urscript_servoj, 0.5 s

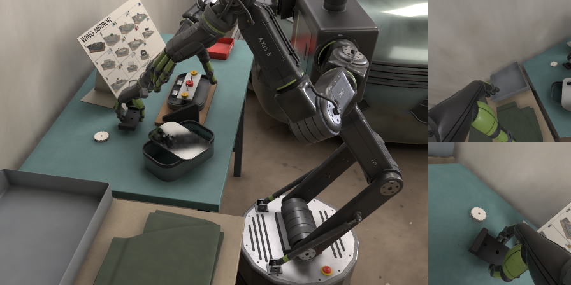R joints 88 9 -118 63 -120 56 -92, 647 -72 850, 0 -1 -100, 97 -25 1, 51, tips 14 14 124, 24 79 125, 6 80 125, -10 43 56, -22 41 51. L joints 103 62 -50 91 79 -109 24, 459 383 1272, 0 0 -100, -100 0 0, 96, tips 15 12 123, 21 -106 124, 4 -106 125, -13 -107 122, -28 -104 102. Torso joints 430. Base. Camera 467 1227 1791, -7 -77 -63, -100 8 1
servoj([1.5400, 0.1649, -2.0569, 1.0955, -2.1022, 0.9710, -1.6130]) # right
rq_move(121) # right
set_thumb([0.014, 0.014, 0.124]) # right
set_index([0.024, 0.079, 0.125]) # right
set_middle([0.006, 0.080, 0.125]) # right
set_ring([-0.010, 0.043, 0.056]) # right
set_little([-0.022, 0.041, 0.051]) # right
servoj([1.8057, 1.0778, -0.8737, 1.5968, 1.3783, -1.8993, 0.4197]) # left
rq_move(0) # left
set_thumb([0.015, 0.012, 0.123]) # left
set_index([0.021, -0.106, 0.124]) # left
set_middle([0.004, -0.106, 0.125]) # left
set_ring([-0.013, -0.107, 0.122]) # left
set_little([-0.028, -0.104, 0.102]) # left
set_torso([0.430])
set_base([0.000, 0.000, 0.0000])

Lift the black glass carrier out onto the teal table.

servoj([1.5269, 0.1603, -2.0607, 1.0821, -2.1105, 0.9611, -1.6084]) # right
rq_move(160) # right
set_thumb([0.015, 0.036, 0.120]) # right
set_index([0.023, 0.068, 0.123]) # right
set_middle([0.006, 0.069, 0.123]) # right
set_ring([-0.011, 0.043, 0.056]) # right
set_little([-0.021, 0.041, 0.052]) # right
set_base([0.000, 0.000, 0.0004])
